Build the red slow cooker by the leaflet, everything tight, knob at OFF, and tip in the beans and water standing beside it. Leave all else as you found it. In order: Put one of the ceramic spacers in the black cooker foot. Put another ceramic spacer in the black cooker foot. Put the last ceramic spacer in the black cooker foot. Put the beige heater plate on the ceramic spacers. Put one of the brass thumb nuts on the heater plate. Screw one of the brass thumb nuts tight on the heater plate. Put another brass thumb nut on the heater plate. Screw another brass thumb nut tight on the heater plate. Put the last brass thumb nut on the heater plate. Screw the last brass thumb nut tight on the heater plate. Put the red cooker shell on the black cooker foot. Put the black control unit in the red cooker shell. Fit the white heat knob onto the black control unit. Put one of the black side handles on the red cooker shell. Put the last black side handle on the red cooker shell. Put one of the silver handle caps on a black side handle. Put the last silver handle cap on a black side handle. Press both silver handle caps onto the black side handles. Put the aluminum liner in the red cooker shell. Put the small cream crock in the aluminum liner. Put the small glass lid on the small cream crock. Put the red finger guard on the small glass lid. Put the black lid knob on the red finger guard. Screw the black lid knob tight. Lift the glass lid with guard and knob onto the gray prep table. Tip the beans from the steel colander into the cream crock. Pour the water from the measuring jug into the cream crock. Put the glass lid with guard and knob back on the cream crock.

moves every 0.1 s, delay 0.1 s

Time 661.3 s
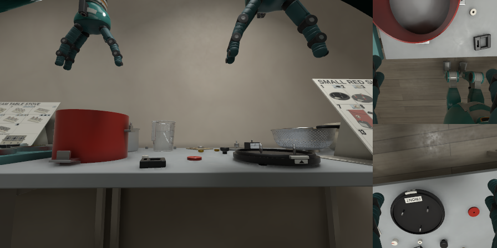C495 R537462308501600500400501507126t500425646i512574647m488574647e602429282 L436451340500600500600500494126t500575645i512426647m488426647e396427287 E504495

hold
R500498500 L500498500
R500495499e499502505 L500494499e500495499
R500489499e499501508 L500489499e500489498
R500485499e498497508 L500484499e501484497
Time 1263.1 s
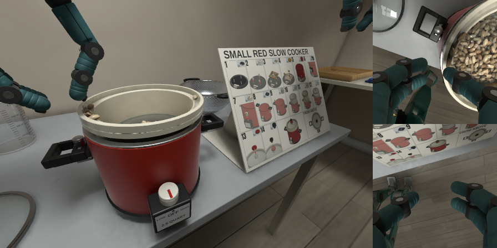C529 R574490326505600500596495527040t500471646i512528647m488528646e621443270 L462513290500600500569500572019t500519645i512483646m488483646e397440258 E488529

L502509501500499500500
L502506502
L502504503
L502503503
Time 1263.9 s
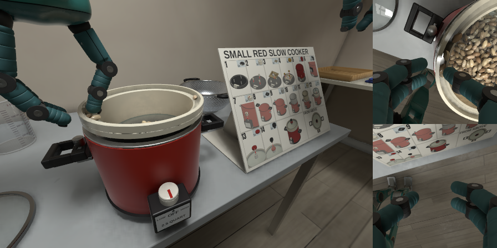C529 R574490326505600500596495527040t500471646i512528647m488528646e621443270 L464517293500600500568500573019t500519645i512483646m488483646e399443260 E488529

L498494498
L495497495
L495500495
L496503496
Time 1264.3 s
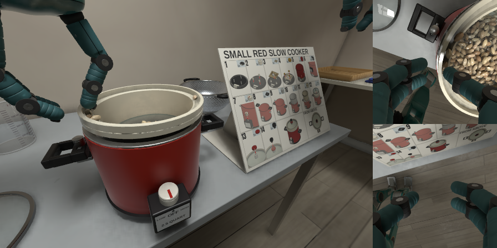C529 R574490326505600500596495527040t500471646i512528647m488528646e621443270 L463515291500600500568500573019t500519645i512483646m488483646e397442259 E488529

L499505498
L501505501
L502505502
L502504502
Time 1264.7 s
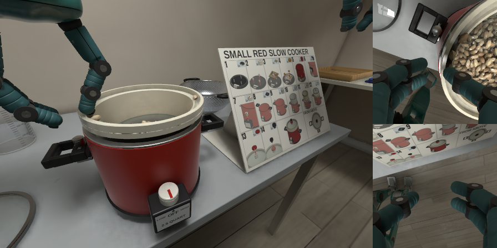C529 R574490326505600500596495527040t500471646i512528647m488528646e621443270 L462517291500600500568500573019t500519645i512483646m488483646e397443259 E488529

L503503503
L503501504
L503501504
L503500504
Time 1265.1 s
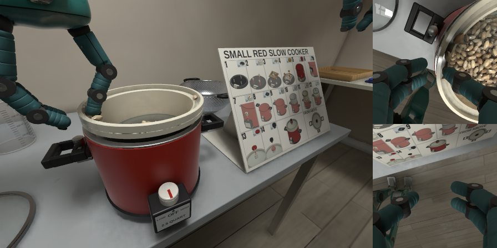C529 R574490326505600500596495527040t500471646i512528647m488528646e621443270 L463518292500600500568500573019t500519645i512483646m488483646e398443260 E488529

L502496503
L501490501t500500501
L500485500
L499485499e500489496
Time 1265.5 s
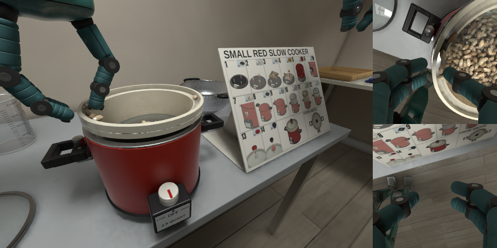C529 R574490326505600500596495527040t500471646i512528647m488528646e621443270 L464515293500600500568500573019t500519646i512483646m488483646e399443260 E488529

L500490499
Lt500500499
L500500500
hold
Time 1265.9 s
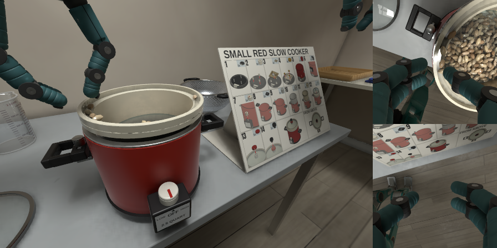C529 R574490326505600500596495527040t500471646i512528647m488528646e621443270 L464512293500600500568500573019t500519645i512483646m488483646e399439259 E488529

L500501499
L501504493500497500500
L503507487500493500500
L503508488500494500500
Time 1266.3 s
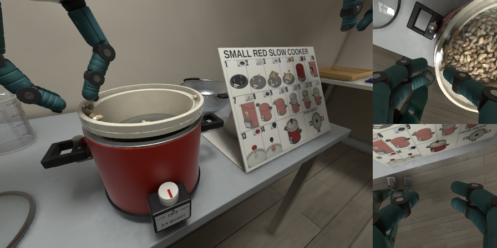C529 R574490326505600500596495527040t500471646i512528647m488528646e621443270 L465513290500600500565500576019t500519645i512483646m488483646e399440259 E488529

L502508492500496500500
L501508497
L501507500
L501506502
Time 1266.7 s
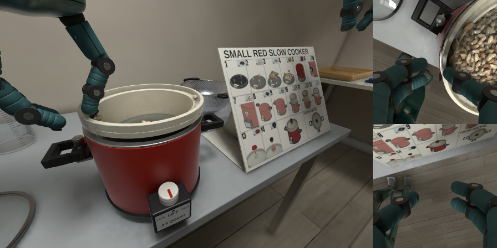C529 R574490326505600500596495527040t500471646i512528647m488528646e621443270 L465516288500600500562500578019t500519645i512483646m488483646e399441260 E488529

L501504502
L502503503
L502503504
L503503504t500500501
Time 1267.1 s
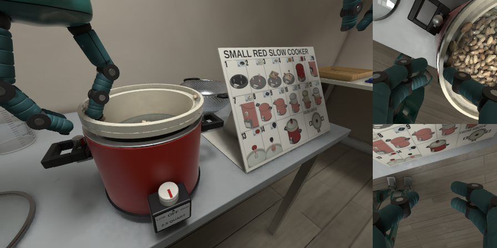C529 R574490326505600500596495527040t500471646i512528647m488528646e621443270 L466518289500600500562500578019t500519645i512483646m488483646e400442260 E488529

L503502504
L502500504t500501501
L501498503
L501493501
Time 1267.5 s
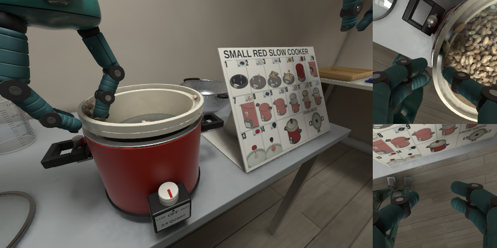C529 R574490326505600500596495527040t500471646i512528647m488528646e621443270 L467518291500600500562500578019t500519646i512483646m488483646e401442262 E488529

L499488499
L492490498500503500500
L486496498500506500500
L487502498500505500500
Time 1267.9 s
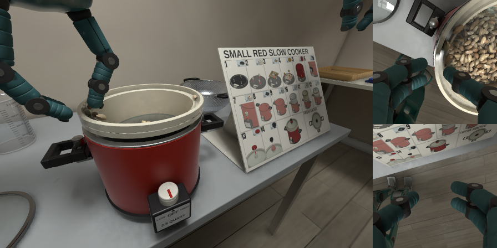C529 R574490326505600500596496527040t500471646i512528647m488528646e620443270 L465514291500600500564500576020t500519646i512483646m488483646e400441260 E488529

L493504500500503500500
L498506501
L501507502
L502506502
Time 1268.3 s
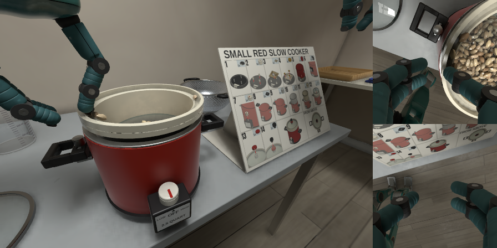C529 R574490326505600500596495527040t500471646i512528647m488528646e621443270 L462516291500600500567500574020t500519646i512483646m488483646e397442259 E488529

L502504502
L502503503
L503503503
L504501504
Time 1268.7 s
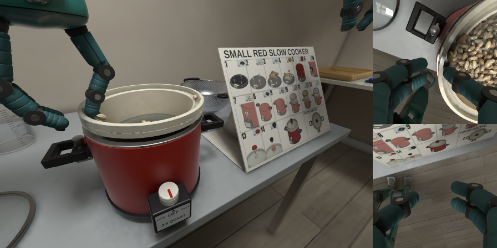C529 R574490326505600500596495527040t500471646i512528647m488528646e621443270 L463518292500600500567500574020t500519646i512483646m488483646e398443260 E488529

L504500504
L503497503
L501494502
L500489500
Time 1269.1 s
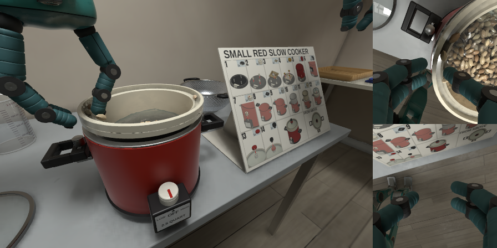C529 R574490326505600500596495527040t500471646i512528647m488528646e621443270 L465517293500600500567500574020t500519646i512483646m488483646e399443261 E488529

L499486499
L499490499
L500496500
hold
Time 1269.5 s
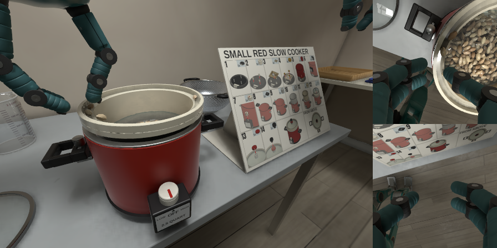C529 R574490326505600500596495527040t500471646i512528647m488528646e621443270 L464513293500600500567500574020t500519646i512483646m488483646e399441260 E488529

hold
hold
hold
hold
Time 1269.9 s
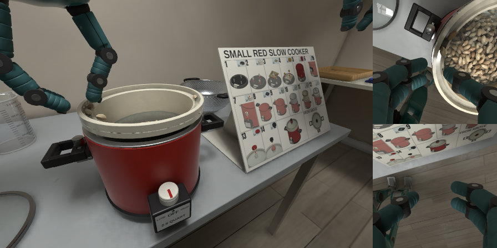C529 R574490326505600500596495527040t500471646i512528647m488528646e621443270 L464513293500600500567500574020t500519646i512483646m488483646e399441260 E488529

hold
hold
hold
L503502493500497500500e501496499
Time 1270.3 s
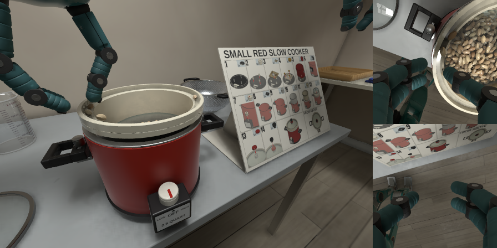C529 R574490326505600500596495527040t500471646i512528647m488528646e621443270 L464513293500600500567500574020t500519646i512483646m488483646e399441260 E488529

L505505486500494500500
L505507487500495500500
L504509492500497500500
L503508498
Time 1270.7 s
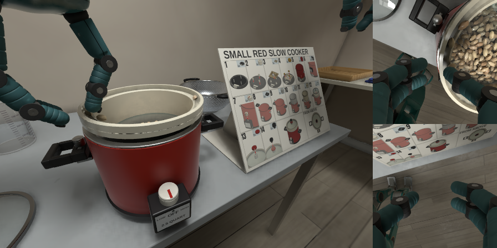C529 R574490326505600500596495527040t500471646i512528647m488528646e620443270 L466516289500600500563500578020t500519646i512483646m488483646e399440260 E488529

L502506502
L502504504
L502503505
L503502505
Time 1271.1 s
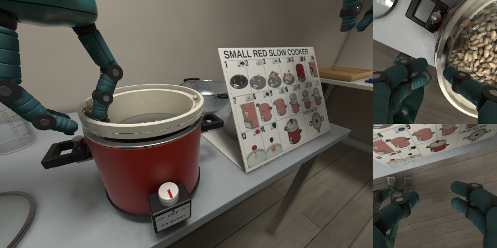C529 R574490326505600500596495527040t500471646i512528647m488528646e621443270 L467518290500600500562500578020t500519646i512483646m488483646e401442261 E488529

L502499504t500500499
L501493502
L499488501500501500500
L491491503500506500500
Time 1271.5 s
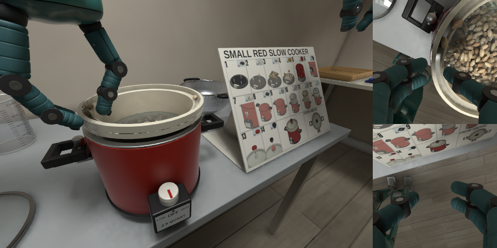C529 R574490326505600500596495527040t500471646i512528647m488528646e621443270 L468516291500600500563500578020t500519645i512483646m488483646e401441261 E488529

L483496507500513500500
L478499510500517500500
L478500511500517500500
L485504508500512500500
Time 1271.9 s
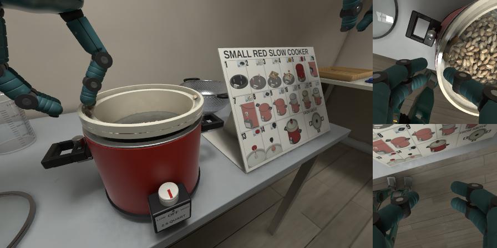C529 R574490326505600500596495527040t500471646i512528647m488528646e621443270 L461514294500600500576500565020t500519645i512483646m488483646e397442259 E488529

L493506504500506500500
L499507502
L503506502
L504504502
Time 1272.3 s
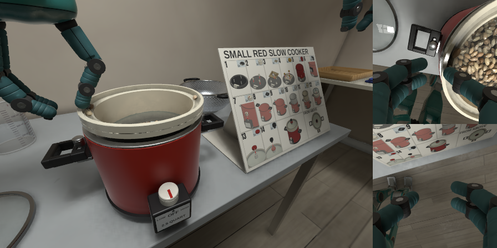C529 R574490326505600500596495527040t500471646i512528647m488528646e621443270 L458517296500600500581500558020t500519645i512483646m488483646e396444258 E488529

L504502503t500500501
L504501503
L505500503
L503495502
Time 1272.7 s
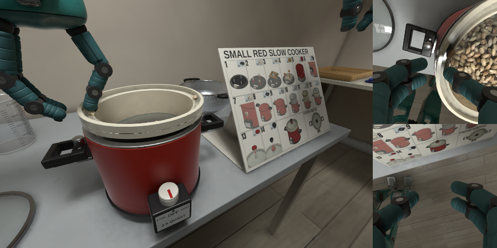C529 R574490326505600500596495527040t500471646i512528647m488528646e621443270 L460518297500600500581500558019t500519646i512483646m488483646e397445259 E488529

L500492500
L495493497
L492498494
L494503495e495498495
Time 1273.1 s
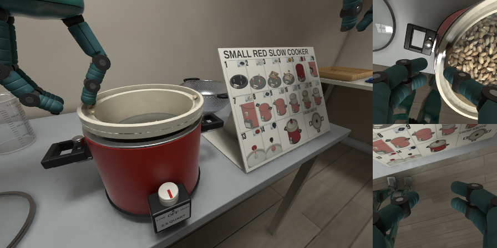C529 R574490326505600500596495527040t500471646i512528647m488528646e620443270 L459515296500600500581500558020t500519646i512483646m488483646e397444259 E488529

L498506498e499499499
L501506501
L503506502
L503503503
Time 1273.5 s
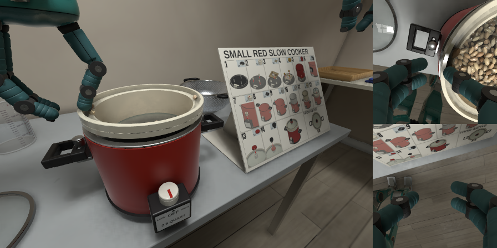C529 R574490326505600500596495527040t500471646i512528647m488528646e621443270 L458517296500600500581500558020t500519646i512483646m488483646e396444258 E488529

L503503502
L504502503
L505501503
L504498503
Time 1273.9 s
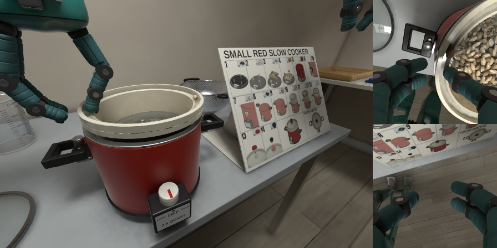C529 R574490326505600500596495527040t500471646i512528647m488528646e621443270 L460518297500600500581500558020t500519646i512483646m488483646e398444260 E488529

L502494502
L500489500
L499485499
L499489499
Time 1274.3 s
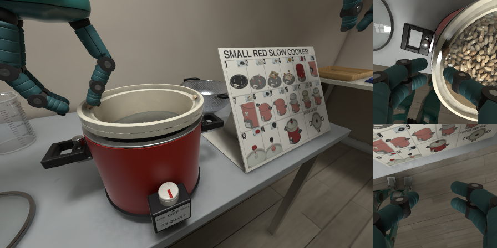C529 R574490326505600500596495527040t500471646i512528647m488528646e621443270 L460514297500600500581500558020t500519646i512483646m488483646e398443259 E488529

L500496500
hold
hold
hold
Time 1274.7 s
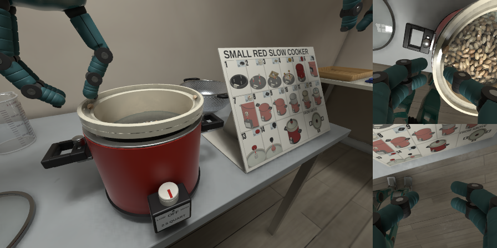C529 R574490326505600500596495527040t500471646i512528647m488528646e621443270 L460513297500600500581500558020t500519646i512483646m488483646e398442259 E488529

hold
hold
L495501504500507500500
L490501509500514500500
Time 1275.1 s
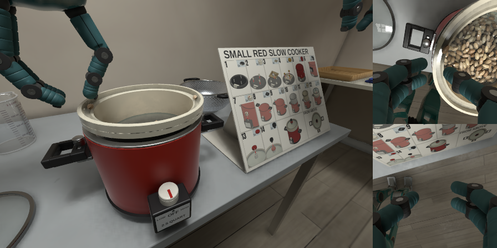C529 R574490326505600500596495527040t500471646i512528647m488528646e620443270 L460513298500600500583500555020t500519646i512483646m488483646e397442259 E488529

L486502512500517500500
L486503511500517500500
L490505508500513500500
L495506505500507500500
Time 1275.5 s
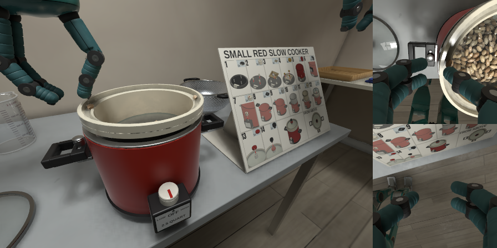C529 R574490326505600500596495527040t500471646i512528647m488528646e621443270 L455514302500600500593500536020t500519646i512483646m488483646e396444259 E488529

L499507503500503500500
L502507501
L504505501
L505502501
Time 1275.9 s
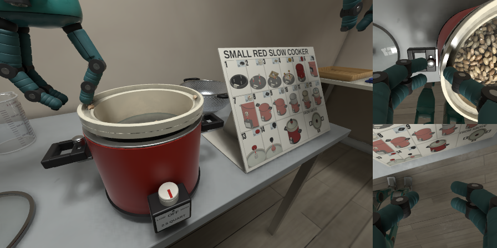C529 R574490326505600500596495527040t500471646i512528647m488528646e621443270 L455517303500600500595500532019t500519646i512483646m488483646e396447259 E488529

L505501502
L505500502
L504497501t500500499
L501494500
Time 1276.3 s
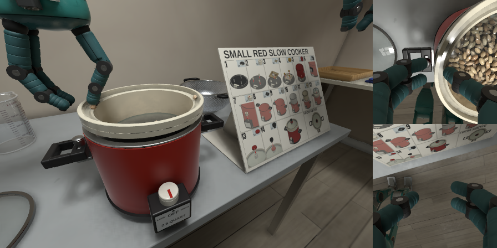C529 R574490326505600500596495527040t500471646i512528647m488528646e621443270 L457517304500600500595500532019t500519646i512483646m488483646e397447260 E488529

L496494499
L492496498
L493501497
L496505498t500500501
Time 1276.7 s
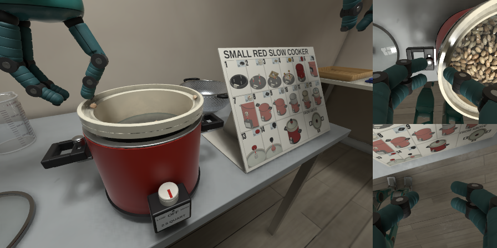C529 R574490326505600500596495527040t500471646i512528647m488528646e621443270 L455515303500600500595500532019t500519645i512483646m488483646e396446259 E488529

L499506500
L502504501
L503504501e503498502
L504504501
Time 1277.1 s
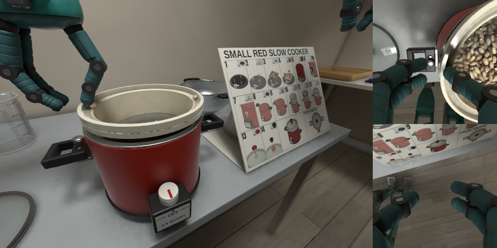C529 R574490326505600500596495527040t500471646i512528647m488528646e621443270 L455517303500600500595500532019t500519646i512483646m488483646e396447259 E488529

L505502502
L505501502
L505500502
L504498501
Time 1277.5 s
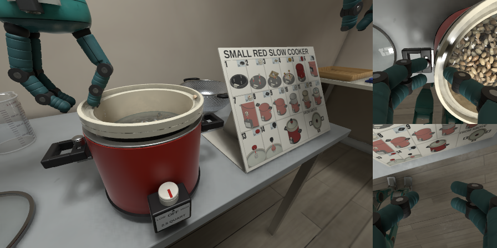C529 R574490326505600500596495527040t500471646i512528647m488528646e621443270 L457518304500600500595500532019t500519646i512483646m488483646e398446261 E488529

L502492500
L501487500
L507486503
L517488506500501500500
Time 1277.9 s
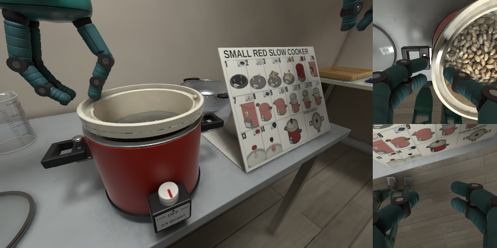C529 R574490326505600501596495527040t500471646i512528647m488528646e621443270 L459514304500600500595500532019t500519646i512483646m488483646e399444261 E488529

L530493509500502500500
L541497513500503500500
L548500515500503500500
L550501515
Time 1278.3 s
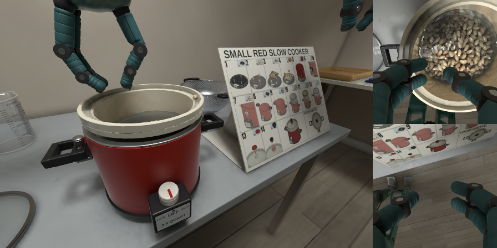C529 R574490326505600500596495527040t500471646i512528647m488528646e621443270 L472512309500600499596500529019t500519646i512483646m488483646e408444267 E488529

L548502514501502500500
L542501513501503500500
L533501510e533500507
L522501506
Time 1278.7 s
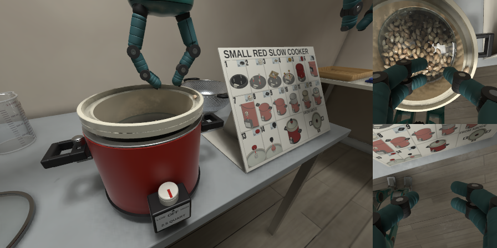C529 R574490326505600500596495527040t500471646i512528647m488528646e620443270 L491512314500600499597501526019t500519646i512483646m488483646e427446274 E488529

L511500503
hold
L500500501
hold
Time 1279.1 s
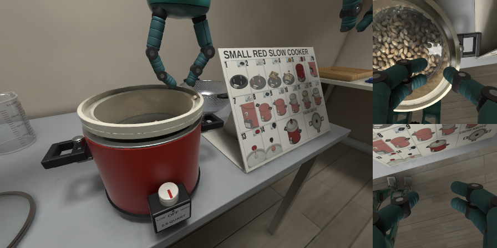C529 R574490326505600500596495527040t500471646i512528647m488528646e621443270 L496513316500600500597500526019t500519646i512483646m488483646e434446275 E488529

L501501500500501500500
L505504498500504500500
L509507497500507500500
L507509498500506500500
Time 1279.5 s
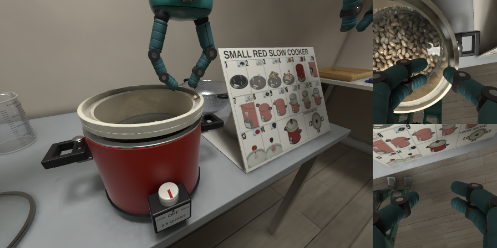C529 R574490326505600500596495527040t500471646i512528647m488528646e621443270 L497514315500600500598500522019t500519646i512483646m488483646e434447276 E488529

L502509499
L498507499
L497505499
L496503499
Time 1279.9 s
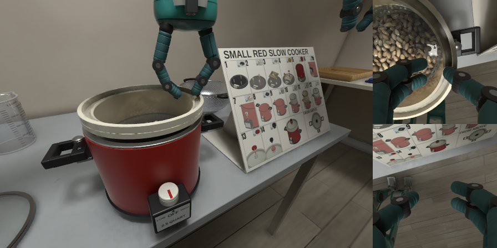C529 R574490326505600500596495527040t500471646i512528647m488528646e621443270 L498517315500600500598500518019t500519646i512483646m488483646e435449276 E488529

L495503499
L494502499
L494501499t500500499
L494500499
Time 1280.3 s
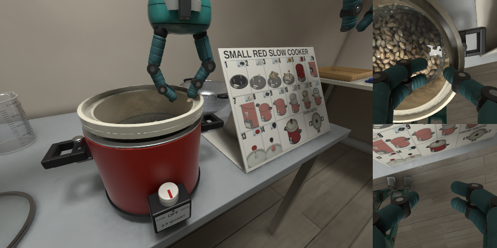C529 R574490326505600500596495527040t500471646i512528647m488528646e621443270 L496518314500600500598500518019t500519646i512483646m488483646e433449276 E488529

L494499499
L494492499
L495485499
L496481500t500500501
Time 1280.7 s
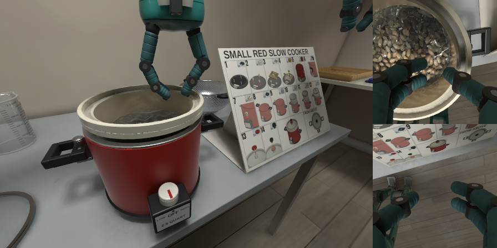C529 R574490326505600500596495527040t500471646i512528647m488528646e621443270 L493515314500600500598500518019t500519645i512483646m488483646e430447275 E488529

L497483500
L498490500
hold
L500499500
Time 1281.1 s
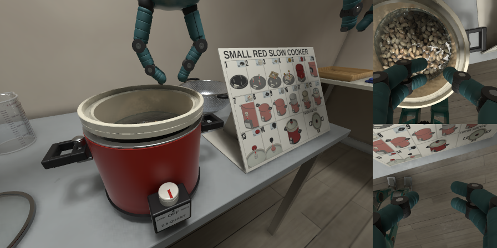C529 R574490326505600500596495527040t500471646i512528647m488528646e621443270 L492510314500600500598500518019t500519646i512483646m488483646e429445274 E488529

hold
hold
hold
hold
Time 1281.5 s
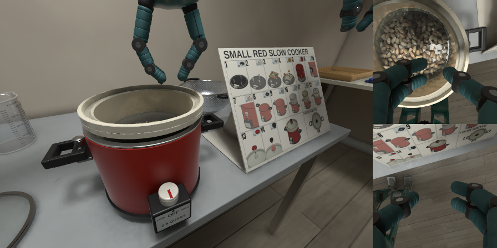C529 R574490326505600500596495527040t500471646i512528647m488528646e621443270 L492510314500600500598500518019t500519646i512483646m488483646e429445274 E488529

L492500496500498500500t500503500i500496501m500496501
L482500491500497500500t500512500i500488501m500488501
L469500487500495500500t500516499i500484500m500484500
L461499483500494500500
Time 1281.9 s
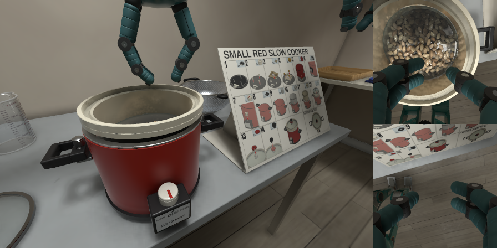C529 R574490326504600500596496527040t500471646i512528647m488528646e620443270 L485510311500600500597500523038t500529646i512473647m488473647e421444272 E488529

L454499479500492500500t500506500
L450499477499491500500t500502500i500497500
L448499477499491500500e453494471
L448499477499492500500e455494467
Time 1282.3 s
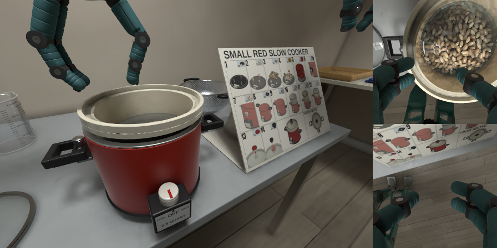C529 R574490326504600500596496527040t500471646i512528647m488528646e621443270 L467510302500600500594500533051t500535645i512467646m488466646e406443265 E488529

L448500476499492500500e457497464
L449502477499491500500e460499461
L450512478499491500500
L453521479500491501500
